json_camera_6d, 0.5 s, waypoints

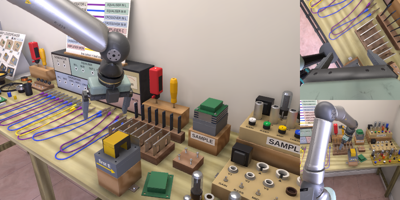R -134 35 776, -21 73 65, 90 -11 42, 110. Camera 539, -3 -91 -41
{"arm": {"position": [-0.134, 0.035, 0.776], "rotation": [-0.378, -0.672, 0.637, 0.902, -0.112, 0.417], "gripper": 0.110}}

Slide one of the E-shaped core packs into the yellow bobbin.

{"arm": {"position": [-0.127, 0.051, 0.942], "rotation": [-0.681, -0.663, 0.311, 0.637, -0.326, 0.699], "gripper": 0.110}}
